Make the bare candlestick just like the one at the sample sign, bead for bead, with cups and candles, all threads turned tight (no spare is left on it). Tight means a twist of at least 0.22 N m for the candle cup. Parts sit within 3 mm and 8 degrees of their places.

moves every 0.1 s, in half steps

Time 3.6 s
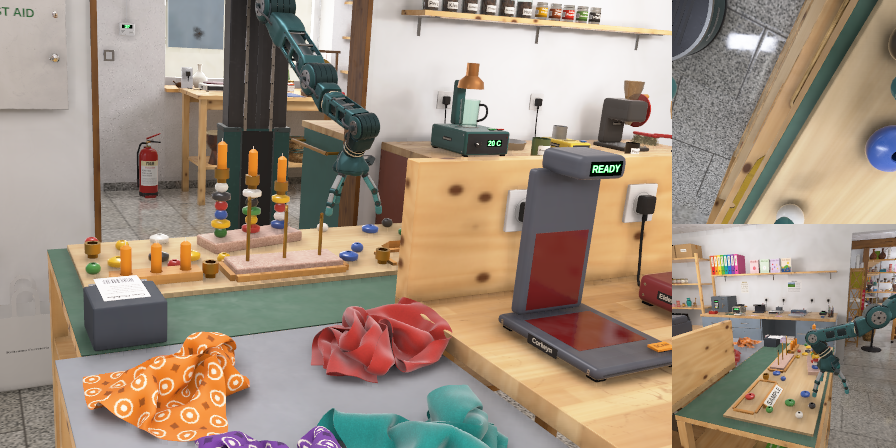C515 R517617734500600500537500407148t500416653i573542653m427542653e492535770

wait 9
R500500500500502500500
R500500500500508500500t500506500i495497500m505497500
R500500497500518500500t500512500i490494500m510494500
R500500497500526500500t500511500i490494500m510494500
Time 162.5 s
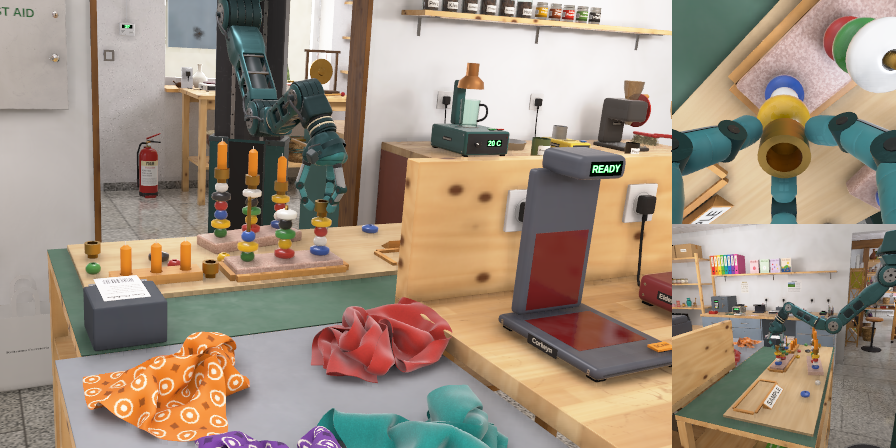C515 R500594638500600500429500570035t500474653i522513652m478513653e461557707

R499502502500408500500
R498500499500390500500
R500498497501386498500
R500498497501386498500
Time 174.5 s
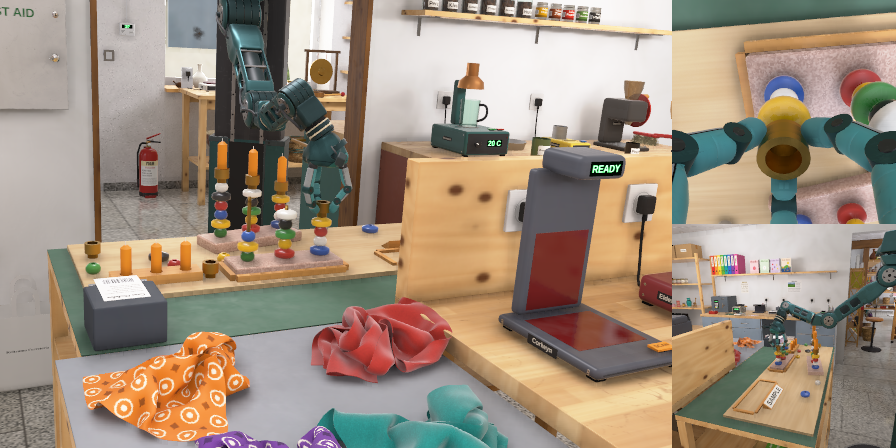C515 R499595638500600501403500525028t500478653i519511652m481511652e459551700

R499498502499612502500t500510496i488493494m512493495
R500498500499594502500t500504498i496497498m504498498
R500498500497570500500t500499500i501500500m499500500
R500498500497540500500i501501500m499501500
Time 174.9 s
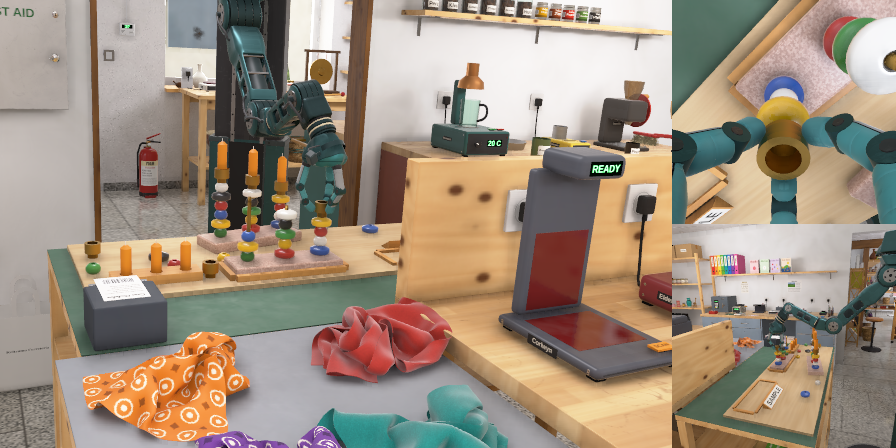C515 R499595638500600500432500574030t500477653i520511653m480512653e461557707

Rt500498500i502501500m499501500
R500500500500482500500t500498500i502501500m498501500
R500500500502454501500t500496500i503502500m497502500
R499502502502424501500t500497500m498501500
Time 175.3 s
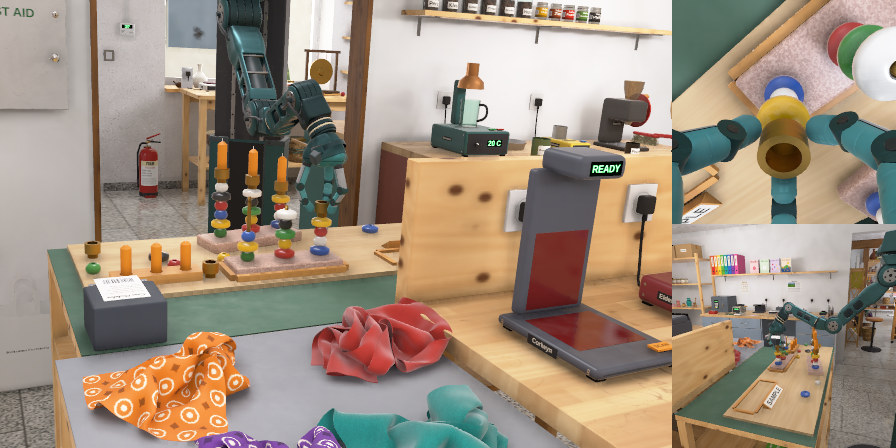C515 R500594638500600500422500563037t500473653i523513653m477513653e460557707

R500500500500400500500
R498500499500388500500
R500498497500386500500
R500498497501386498500
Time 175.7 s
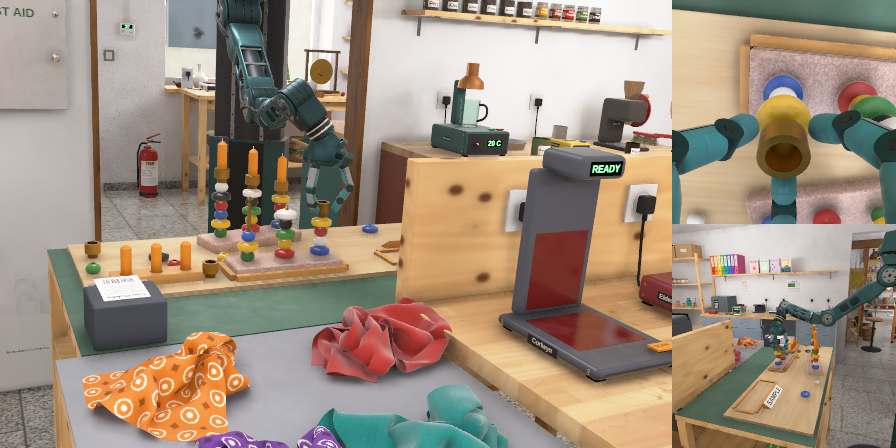C515 R499595638499600500400499498039t500472653i524514653m476514653e459549698

R501498498501388498500t500503500i497499500m503498500
R501500498501406498500t500506500i495497500m505497500
R500500500501430498500m505497500
R499498502500462500500t500506500i495497500m501499500
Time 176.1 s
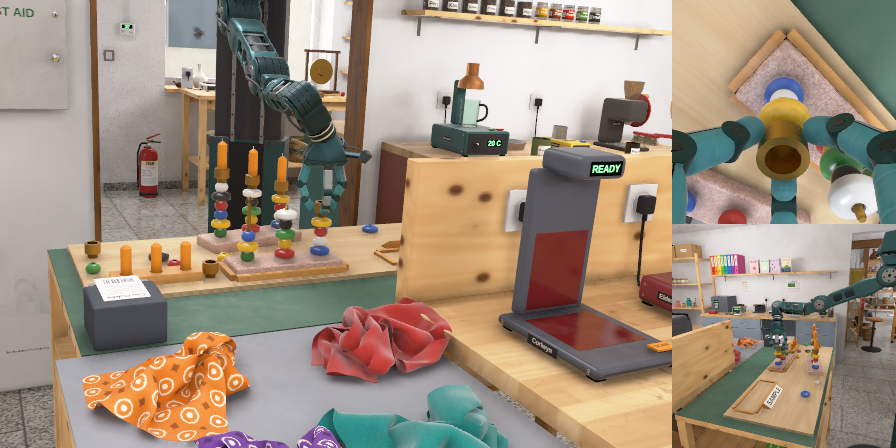C515 R500595638500600500426500433031t500476653i520512653m479512653e463530688

R499498502500488500500t500500499i495497499
R500500500500518500500t500505498i494497497m507496497
R498500499500544500500t500508497i490494495m512493495
R499500502500574500500t500509496m513493494
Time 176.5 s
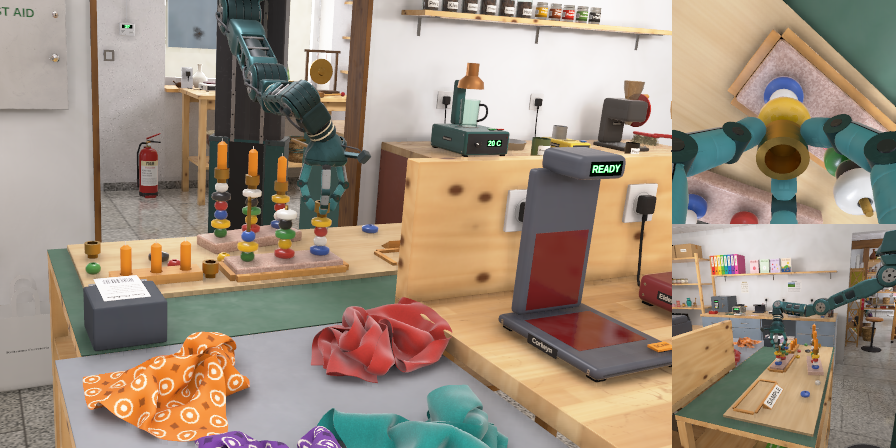C515 R500594638500600500415500448029t500477653i519511653m480512653e462534689

R499500502500596500500t500509496i490494495
R499500502500610500500t500510496i489494495m513492494
R499500502500614500500t500511496i488493494m514492493
R499500502498614499500t500512495i486492493m515491492
